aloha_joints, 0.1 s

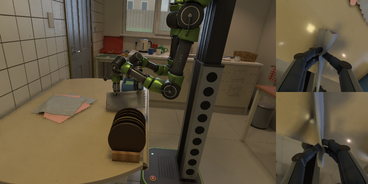R joints -29 -9 123 42 -105 108, 322 -8 902, 0 1 -100, 42 -91 0, 0, tips 0 -8 146, 12 6 147, -12 7 147. L joints -16 1 113 29 -86 135, 468 58 900, 0 0 -100, 41 -91 -1, 0, tips 0 7 146, 12 -6 147, -12 -7 147. Torso joints 656. Base. Camera 273 1120 1342, 4 -93 -36, -100 -6 6
[-0.272, 0.012, 1.965, 0.514, -1.498, 2.356, 0.00, 0.000, 0.007, 0.146, 0.012, -0.006, 0.147, -0.012, -0.007, 0.147, -0.500, -0.157, 2.142, 0.731, -1.839, 1.890, 0.00, 0.000, -0.008, 0.146, 0.012, 0.006, 0.147, -0.012, 0.007, 0.147, 0.656, 0.000, 0.000, 0.000]

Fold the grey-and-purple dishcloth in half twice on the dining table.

[-0.322, 0.041, 1.878, 0.494, -1.421, 2.369, 0.00, 0.000, -0.017, 0.132, 0.012, 0.014, 0.137, -0.012, 0.014, 0.137, -0.411, -0.175, 2.103, 0.734, -1.853, 1.785, 0.00, 0.000, 0.017, 0.132, 0.012, -0.013, 0.137, -0.012, -0.012, 0.137, 0.656, 0.000, 0.000, 0.000]
